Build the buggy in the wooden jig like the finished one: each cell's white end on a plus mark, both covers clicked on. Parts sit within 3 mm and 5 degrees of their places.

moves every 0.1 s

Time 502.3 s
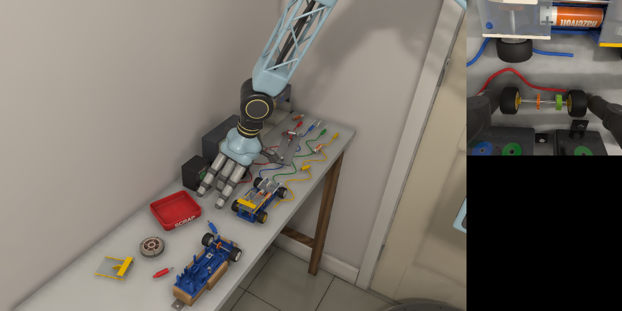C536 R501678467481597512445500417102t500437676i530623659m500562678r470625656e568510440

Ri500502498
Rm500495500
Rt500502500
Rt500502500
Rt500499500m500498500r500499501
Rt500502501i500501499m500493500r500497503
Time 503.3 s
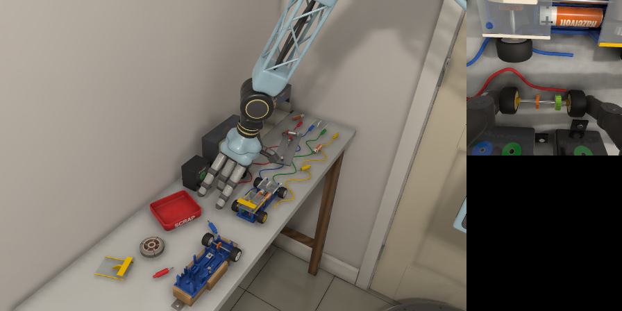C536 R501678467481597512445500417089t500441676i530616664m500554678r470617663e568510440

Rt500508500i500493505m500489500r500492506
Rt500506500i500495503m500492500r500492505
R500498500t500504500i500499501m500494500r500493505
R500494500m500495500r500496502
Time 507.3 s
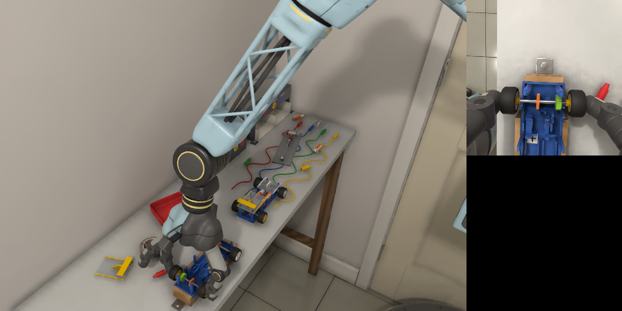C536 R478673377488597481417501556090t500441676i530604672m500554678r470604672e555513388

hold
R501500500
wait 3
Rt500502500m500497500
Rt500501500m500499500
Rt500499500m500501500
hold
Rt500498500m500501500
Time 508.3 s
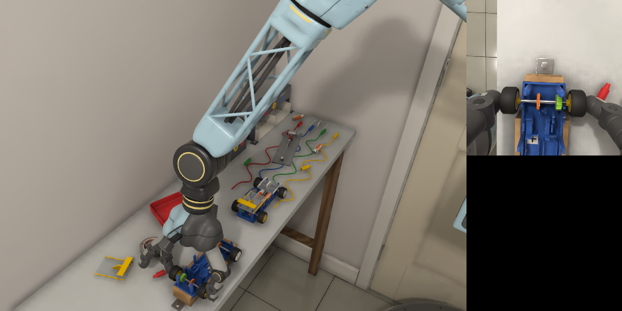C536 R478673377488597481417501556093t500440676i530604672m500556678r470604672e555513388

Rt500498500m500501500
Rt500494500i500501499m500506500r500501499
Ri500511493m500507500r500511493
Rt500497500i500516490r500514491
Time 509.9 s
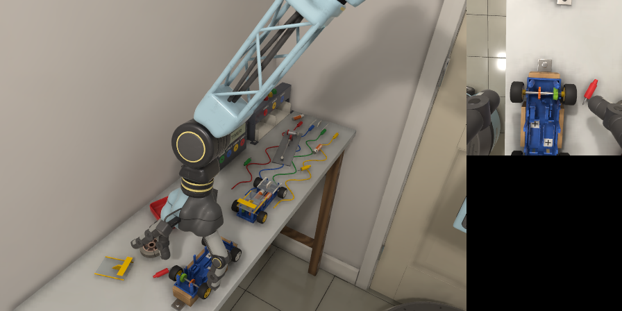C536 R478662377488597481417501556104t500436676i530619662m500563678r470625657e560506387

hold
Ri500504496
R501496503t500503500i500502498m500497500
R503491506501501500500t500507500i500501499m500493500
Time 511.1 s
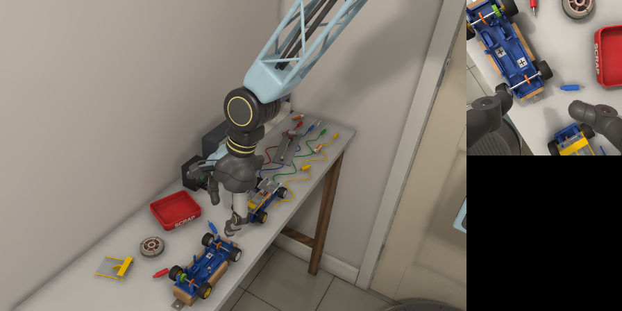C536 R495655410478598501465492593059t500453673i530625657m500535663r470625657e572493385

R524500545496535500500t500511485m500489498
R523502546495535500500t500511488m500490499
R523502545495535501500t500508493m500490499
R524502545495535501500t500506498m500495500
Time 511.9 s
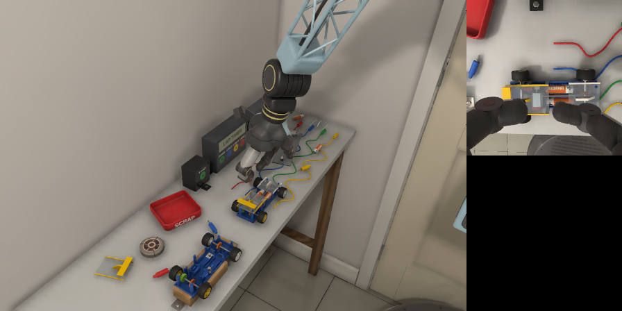C536 R514657447480598507560507580025t500471657i530625657m500519660r470625657e572493397

R524506545495535502500t500506500
R524506545496535502500t500505500
R523507544496534501500t500505500
R522508544495534499500t500505500
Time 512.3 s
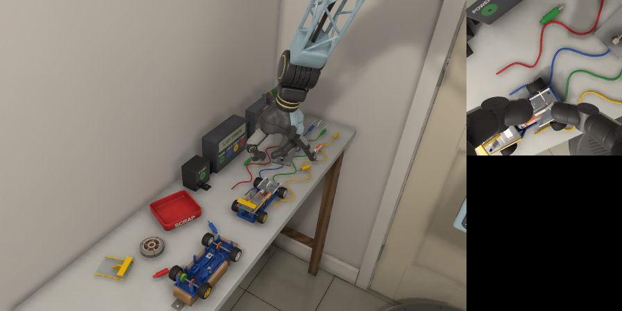C536 R525659467481598510592514537018t500476658i530625657m500517660r470625657e568497404

R521509543494532495500t500501499m500497499
R519509541493529492500t500504497i500495504m500492496r500495504
R519510540493526489500t500502500i500499500m500501500r500501500
R521513544493523487500i500501499m500502501r500501499
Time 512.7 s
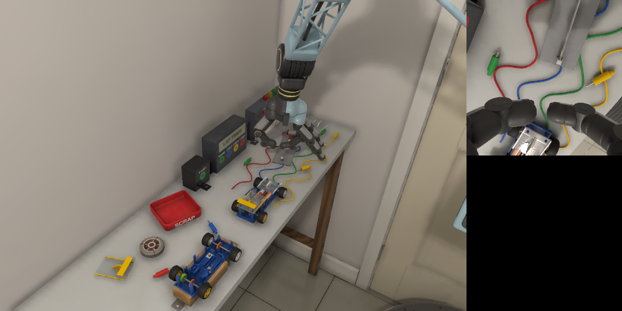C536 R534663485493600506599507490010t500480657i530623659m500513658r470623659e557511406

R521516545493518487500e472551525
R517517535495511491500i500502499m500502501
R511515522498505496500
R506510510
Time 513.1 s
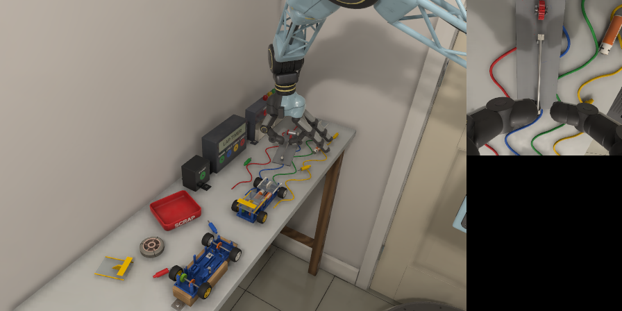C536 R542671502510599496594490467012t500481658i530626656m500516660r470625657e548528416

R502507504
R500504501
R500501500
hold
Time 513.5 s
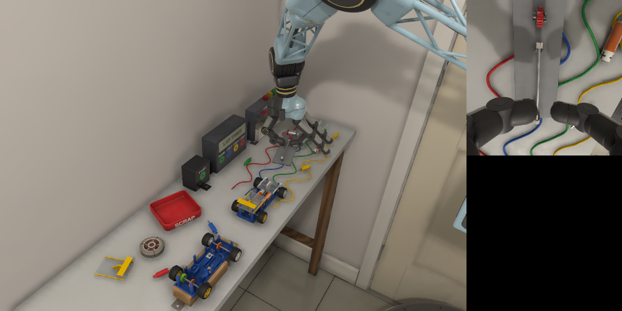C536 R543673503510599497594490467013t500481658i530625657m500517660r470625657e548529418

hold
R499507502500501500500
R498514503
R498516503
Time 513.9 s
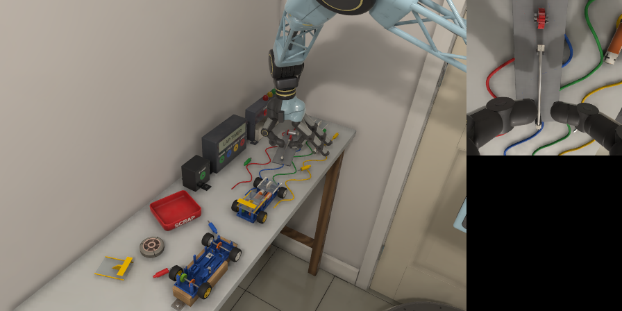C536 R543676503510599496594490466013t500481658i530625657m500517660r470625657e547531419

R499513501
R500508500
R500504500
R500502500
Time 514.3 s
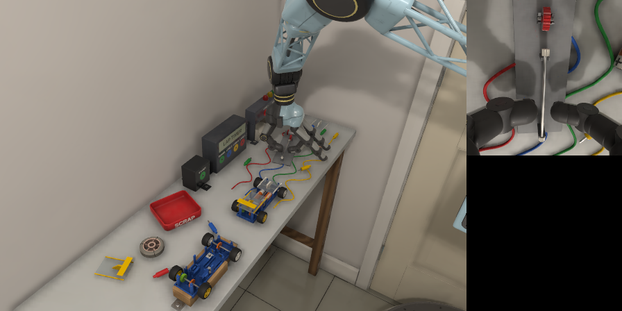C536 R542680504510599496594490466013t500481658i530625657m500517660r470625657e546534421

hold
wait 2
Rt500504500m500497500
Rt500505500m500495500
Rt500505500
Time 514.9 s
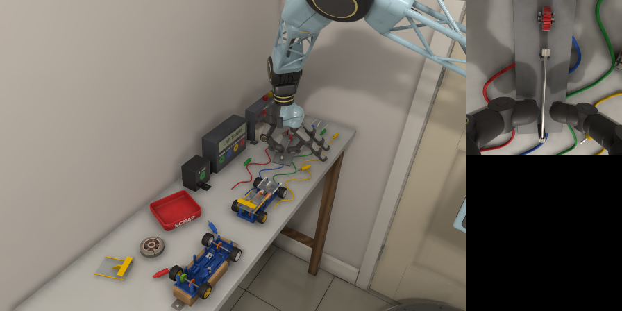C536 R542680504510599497594490466008t500483658i530625657m500515660r470625657e546534421

Rt500504500m500495500
Rt500504500m500495500
Rt500504500m500495500
Rt500504500m500496500
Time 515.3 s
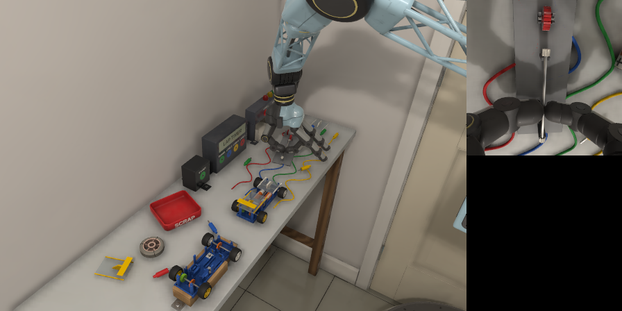C536 R542680504510599497594490466000t500487658i530625657m500510660r470625657e546534421

Rt500500499m500498499
Rt500502498i500497502m500495497r500496504
Rt500504496i500493506m500492494r500493506
Ri500492507m500491494
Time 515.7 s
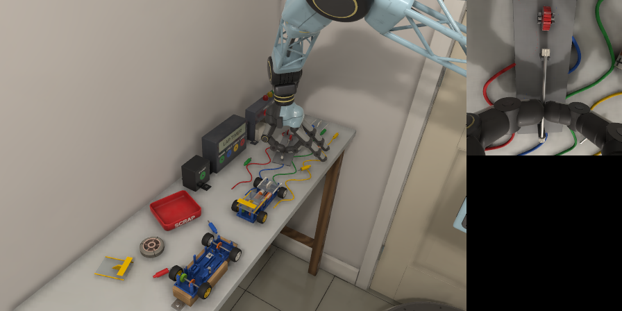C536 R542680504510599497594490466000t500488658i530622660m500508660r470622659e546534421

Rt500503498i500492506m500495497r500492506
Rt500502500i500492506m500498501r500492506
Ri500497502r500492505
Ri500496502r500494504
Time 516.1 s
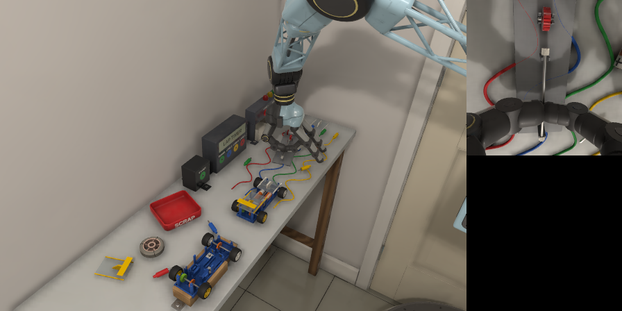C536 R542679504510599497594490466000t500490656i530613666m500506658r470613667e546534421

R501501499
R501498500
R500493500
R499483497t500502499m500497499r500501500
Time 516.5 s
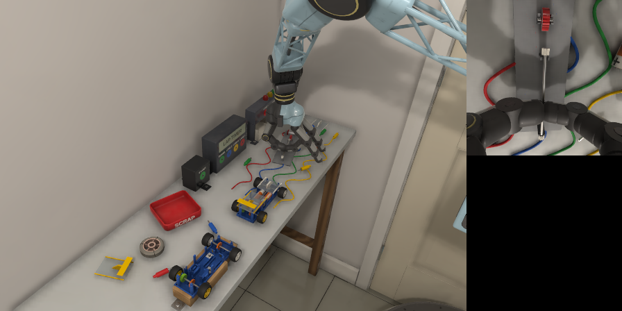C536 R542678504510599497594490466000t500490657i530610668m500506659r470609668e547533420

R497472492500498501500
R491467481502493503500e510470475
R484467467504484506500r500501499e516460465
R480473457505476508500e524454466
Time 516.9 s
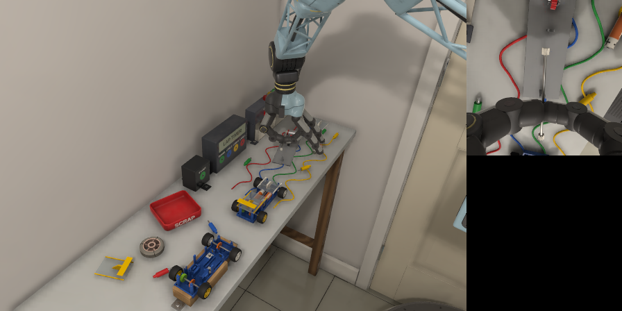C536 R538665496505600500597496478000t500490657i530610668m500506659r470611668e552520410

R481481456506472510500e529453475
R483487461507470510500r500499500
R485491465508471510500
R486494469508474509500
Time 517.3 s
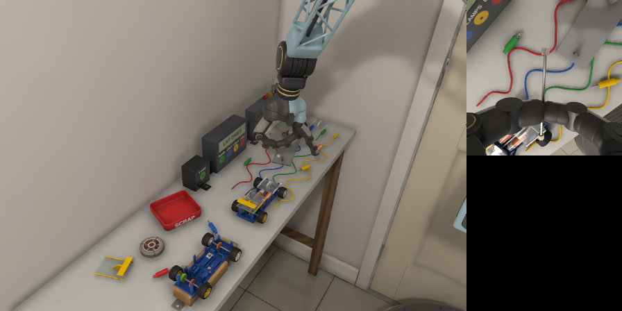C536 R531659480490599509598509516000t500490657i530610668m500506659r470611668e565501404

R490496476506479506500
R492497481505484505500
R492498483505486504500
R493498484504486504500
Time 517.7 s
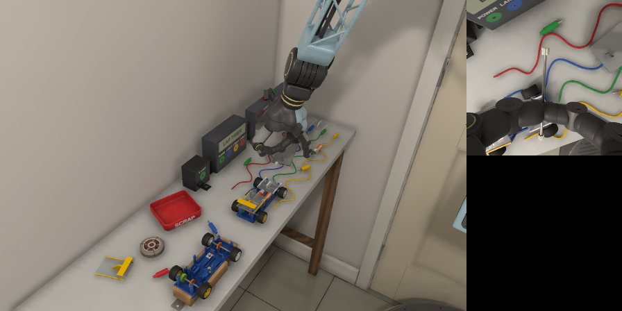C536 R526658469476596514587514548000t500490657i530610668m500506659r470610668e575491411

R494499486503489503500e519489527
R496499492502493502500e514493521
R498499493501495502500e510496517
R498499494501496501500e506497510
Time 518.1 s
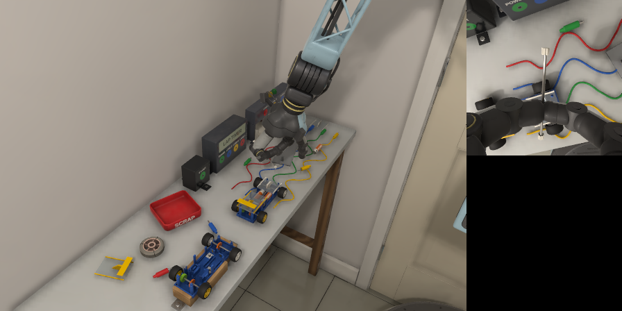C536 R524657464471595515579514559000t500489657i530610668m500506659r470610668e581488420

R500501494501496500500e495501491
R499502493501495500500e486505471
R496499494501495501500e484507461
R496497496502496502500e488506466
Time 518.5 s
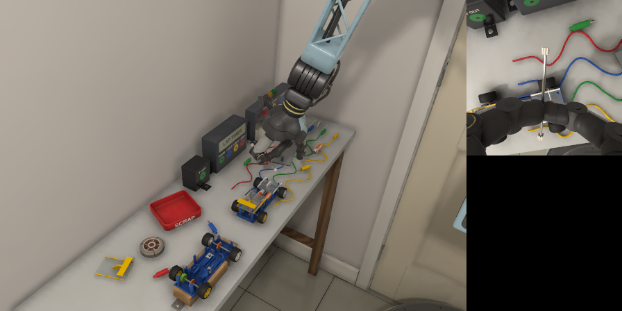C536 R523657462470594515575514565000t500489657i530610668m500506660r470610668e577489411

R497498496503496501500e492503478
R497499495502496501500e495502485
R497499494502495501500
R498499495502495501500
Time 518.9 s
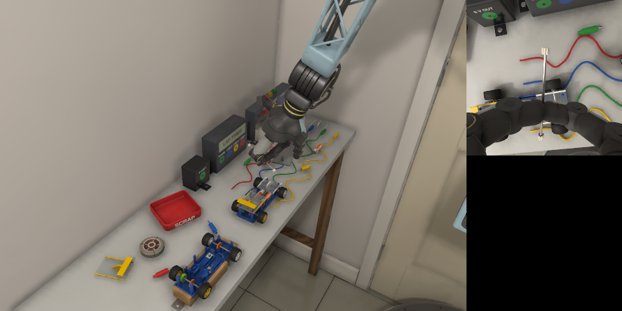C536 R521657460467593515570513570000t500489657i530610668m500506660r470610668e575491403

R497499495502496501500
R497500495502496501500
R494500487503490501500
R489499477507481500500
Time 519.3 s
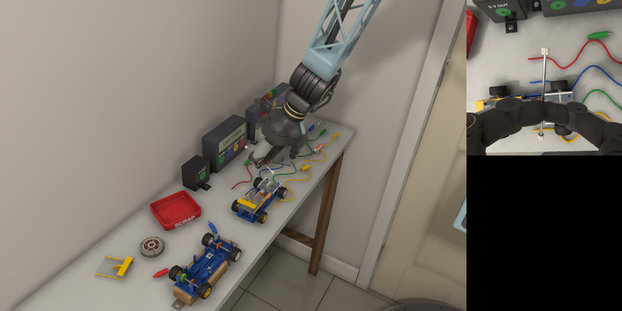C536 R520656456464592515563511577000t500489657i530610668m500506660r470610668e573492397

R485499468509475500500
R483499464509472497500
R482499464508471495500e500503474
R482500466507471493500e501502481
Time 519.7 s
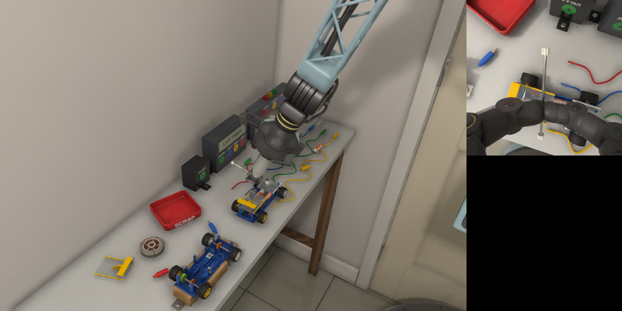C536 R512656442462592512526498596000t500489657i530610668m500506660r470610668e572494383

R482501466506472492500e499506477
R483501468505474491500e495513465
R483502468504474490500e493517461
R483502467504473490500e493517466
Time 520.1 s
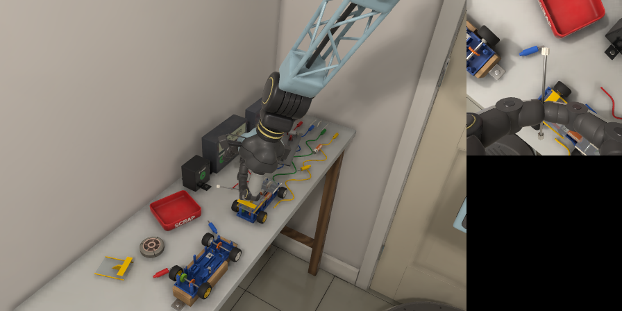C536 R505657427471596506484489598000t500489657i530610668m500506660r470610668e570499370

R482503466503471489500e493519469
R481504464503469488500
R479507460503468487500
R477508458502469488500
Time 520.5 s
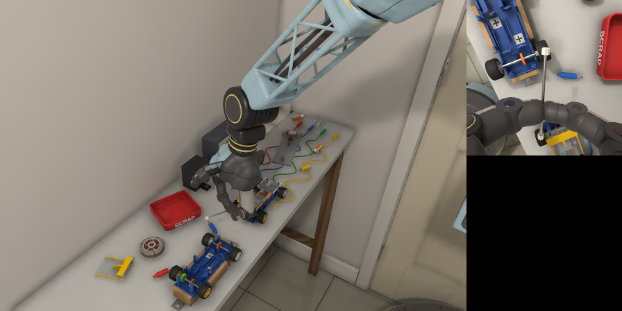C536 R497659411487599501441492580000t500489657i530610668m500506660r470610668e567508357

R477511456500474490500e489527477
R478514458500481493500
R484515467500489496500
R490513480500495498500
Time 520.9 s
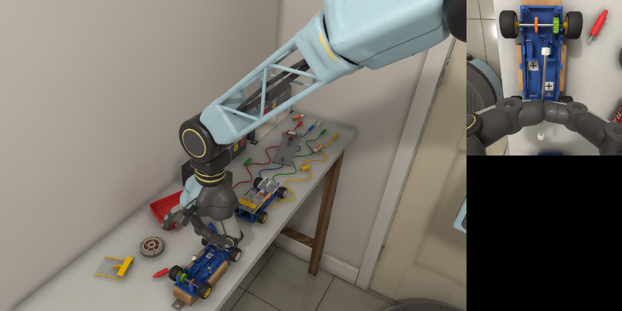C536 R488664393499600500419499558000t500489657i530610668m500506660r470610668e563519348

R495509491
R498506496t500502499m500496497
R500503499499500501500
hold
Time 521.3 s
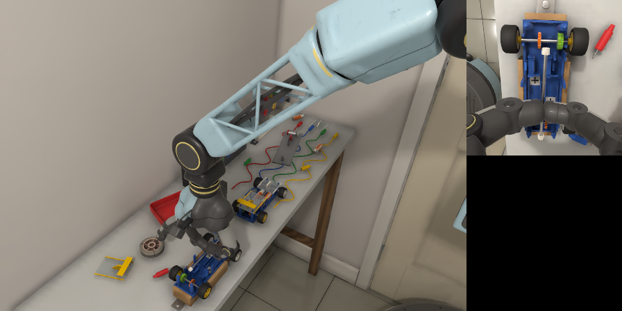C536 R487667390500600500418500557000t500489657i530610668m500506660r470610668e561521347

hold
R500509500500499500500
R500518500500498500500
R500519501
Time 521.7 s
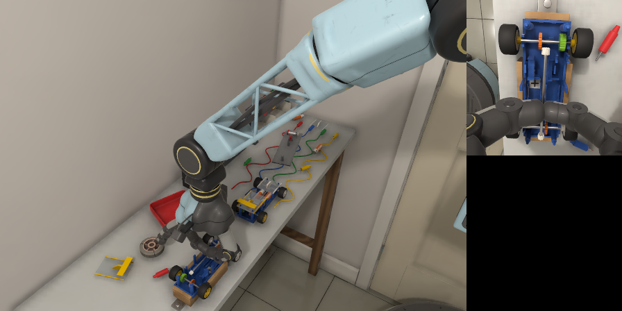C536 R487670390500600500417500556000t500489657i530610668m500506660r470610668e560523348

R500512500
R500507500
R500505500
R500503501
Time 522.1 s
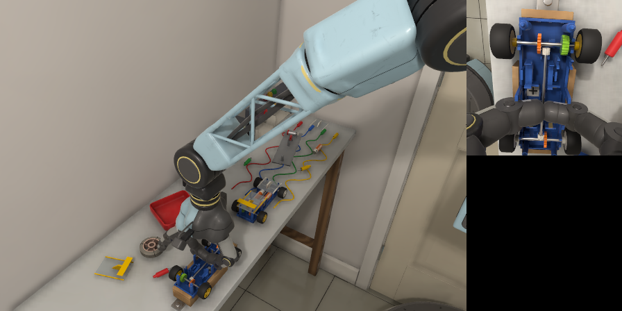C536 R486676390500600499417500556000t500489657i530610668m500506660r470610668e558526349

hold
R501500500
Re501502495
hold
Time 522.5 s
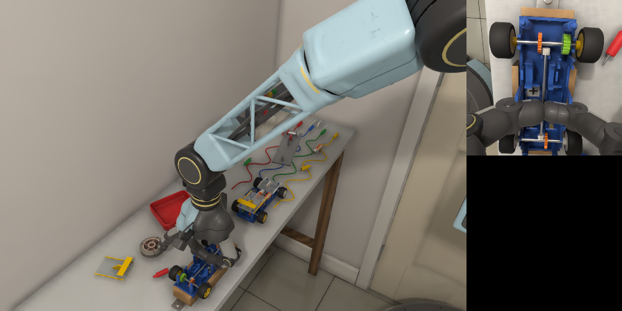C536 R487676390499600499417500556000t500489657i530610668m500506660r470610668e558526348

hold
hold
Rt500501500m500496498
Rm500499499
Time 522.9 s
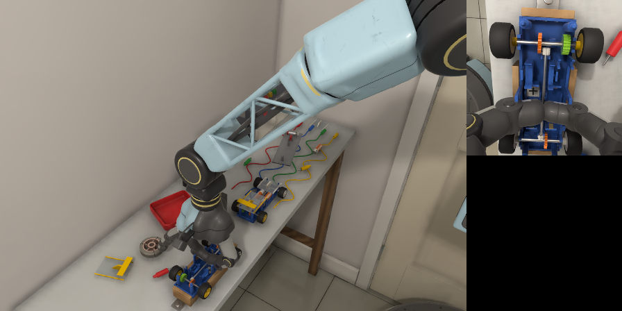C536 R487676390499600500417500556000t500489657i530610668m500506660r470610668e558526348

Rt500499500m500501500
hold
Rt500498500m500501500
Rm500502500
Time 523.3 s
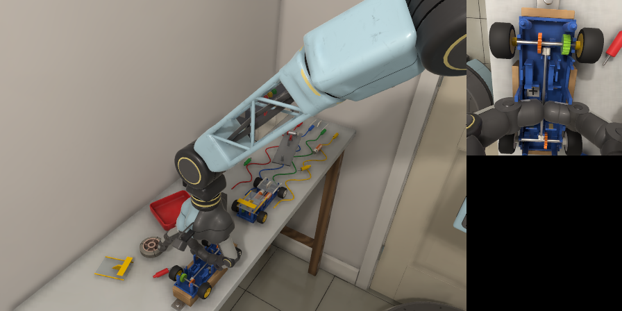C536 R487676390499600499417500556000t500488658i530610668m500508660r470610668e558526348

Rt500496500i500505497m500505500r500505496
Rt500493500i500510493m500508500r500510493
Rt500494500i500511492r500510493
Ri500509493m500505500r500508494
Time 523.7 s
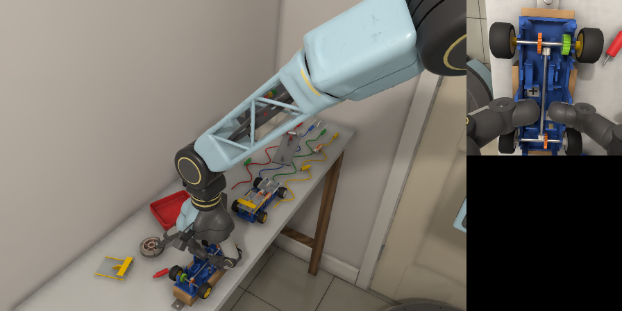C536 R487676390499600499417500556009t500482658i530619661m500515660r470619662e558526348

Ri500506495r500506495
Ri500504497
R500498500r500503497
R500493500i500501499
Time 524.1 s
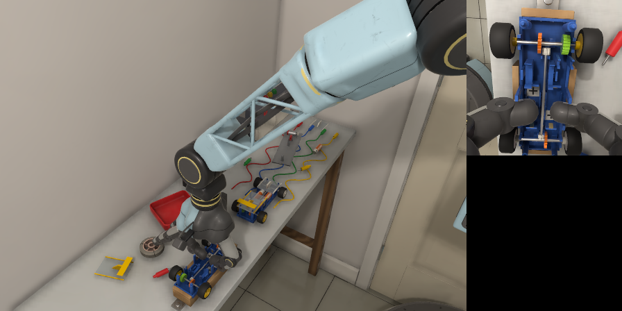C536 R487676390499600499417500556012t500481658i530625657m500516660r470623658e558526348

R500485501r500501499
R504475507501501501500
R509468516501502502500i500503497r500501500
R517472533500508505500e513469516
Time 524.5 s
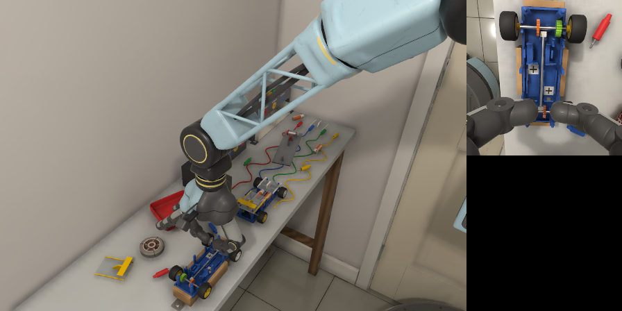C536 R489664395496600500419497558012t500481658i530621660m500516660r470625656e562518349

R523481548499515509500e511468527
R527489554499523511500e510469533
R527492552498530512500i500504496e509473533
R525495549497534509500
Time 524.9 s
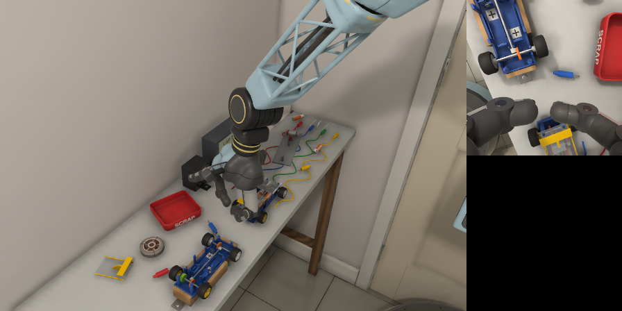C536 R500659418481598502448488584012t500481658i530622659m500516660r470625657e567505362

R523496548496534505500
R522497547496534502500i500503497
R522498547495535501500e494503513
R522500546495535501500e492506512
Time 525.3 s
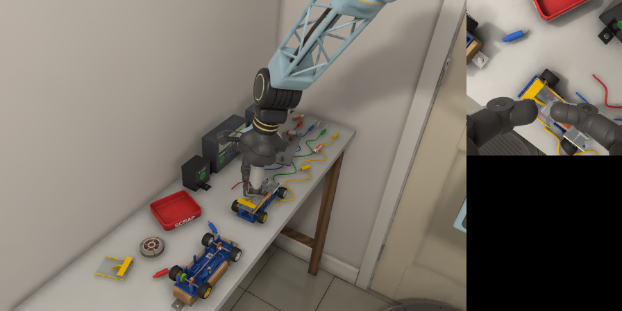C536 R508658436479598505491493599012t500481658i530622660m500516660r470625657e566503372

R522500547495535501500i500503497e491507514
R523500547495535502500e490507517
R522501547496534502500e489508518
R522502547496534502500e489510520
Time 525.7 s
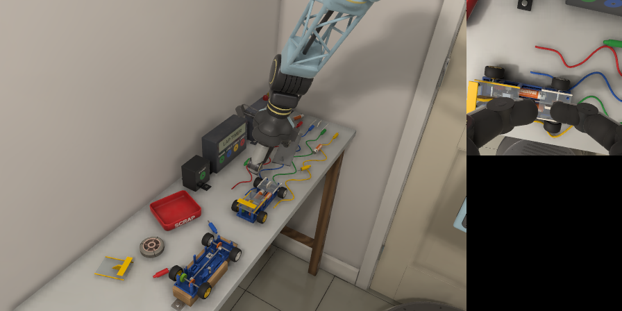C536 R518659457480598508543501590012t500481658i530621660m500516660r470625657e562506379

R522502547495535502500i500503497e489511521
R523503547495535502500e488512523
R522503547496535503500e488513524
R521504547496534503500i500503497e489514525
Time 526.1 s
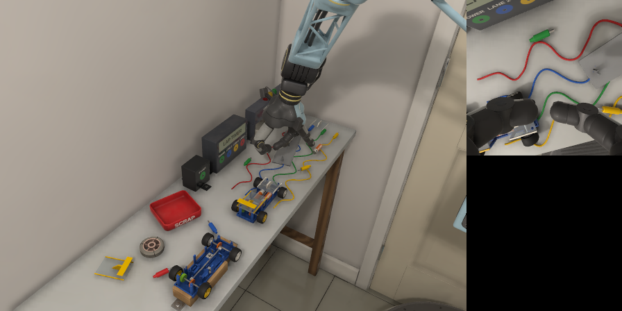C536 R529660480482598511586511550012t500481658i530620661m500516660r470625657e557511389

R522505547496534503500e489516527
R522506547494534502500i500503497e488518532
R522507546491533500500i500503497e488521538
R520508546486531498500i500503497e489527548
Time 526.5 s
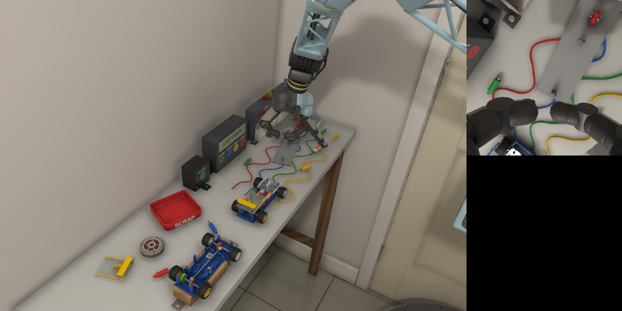C536 R537663498485598510599515506012t500481658i530618663m500516660r470625657e552519404

R520509547482528496500i500503497e491532558
R520511547482522495500e495534565
R521513545483516495500e500535567
R518513537487510497500e503531556
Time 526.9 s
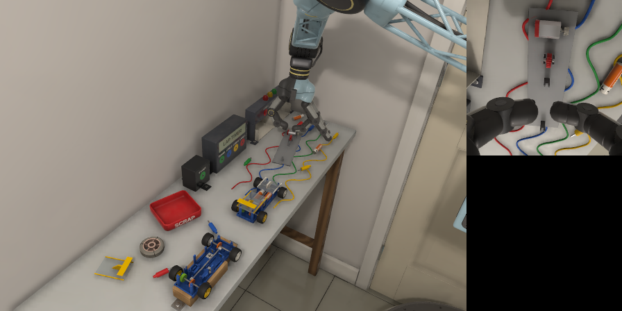C536 R546667517492599488595504469012t500481658i530616665m500516660r470625657e549534430

R513514527492505498500i500506495
R507511516
R503508507
R501505502500500501500i500505496
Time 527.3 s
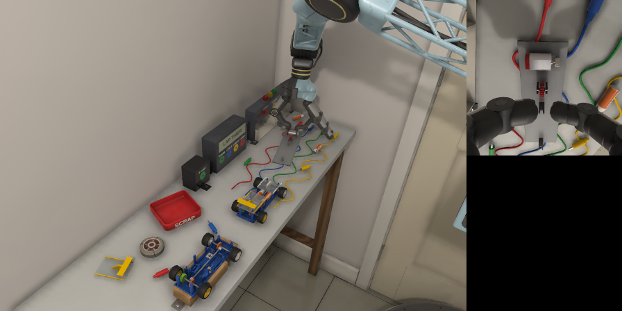C536 R550672525493598480594500465012t500481658i530618663m500516660r470625657e550541442

Ri500505496
Ri500505496
Ri500504496
Ri500503497
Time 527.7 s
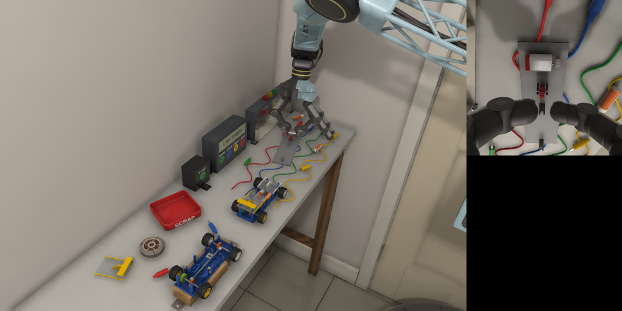C536 R550673525492598480594500465012t500481658i530623659m500516660r470625657e551541443

R500505500t500503500m500497500
R499513500500499500500t500505498i500499501m500493497r500498501
R499516500t500501500i500501499m500499500r500499500
R500511500t500502499i500500501m500496498
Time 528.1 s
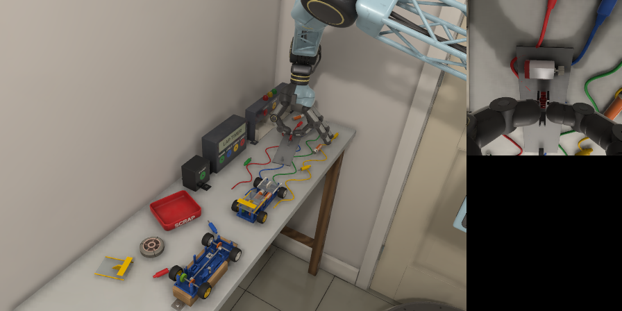C536 R550678525493598480594500466005t500484657i530624658m500513659r470623658e550544444

R500505500t500507496i500495504m500489494r500496503
Rt500500501i500500499m500501501r500502499
Rt500502500i500499500m500497500r500500501
Rt500498502i500505496m500506504r500503498
